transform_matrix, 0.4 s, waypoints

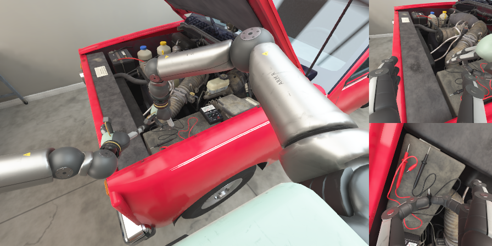R 609 -146 1079, 4 3 -100, 83 55 5, 2, tips 0 -12 129, 23 86 141, 0 8 130, -23 86 141. L 595 21 1159, 85 -27 -46, -30 -95 0, 126, tips 0 76 145, 23 -74 147, 0 -74 147, -23 -74 147. Base. Head -25 48. Camera 128 -34 1648, 60 -28 -74, -42 -91 0
right matrix: -0.550 0.835 0.036 0.609 0.835 0.549 0.031 -0.146 0.006 0.047 -0.999 1.079; gripper: 0.002; thumb: 0.000 -0.012 0.129; index: 0.023 0.086 0.141; middle: 0.000 0.008 0.130; ring: -0.023 0.086 0.141
left matrix: 0.439 -0.298 0.848 0.595 -0.135 -0.955 -0.265 0.021 0.888 0.002 -0.459 1.159; gripper: 0.126; thumb: 0.000 0.076 0.145; index: 0.023 -0.074 0.147; middle: 0.000 -0.074 0.147; ring: -0.023 -0.074 0.147
base: 0.000 0.000 0.000
head: -0.437 0.836

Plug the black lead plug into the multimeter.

right matrix: -0.255 0.967 0.020 0.599 0.967 0.255 0.018 -0.191 0.012 0.024 -1.000 1.100; gripper: 0.000; thumb: 0.000 -0.009 0.127; index: 0.023 0.087 0.141; middle: 0.000 0.003 0.128; ring: -0.023 0.087 0.141
left matrix: 0.391 -0.310 0.867 0.603 -0.125 -0.951 -0.284 -0.040 0.912 0.003 -0.410 1.152
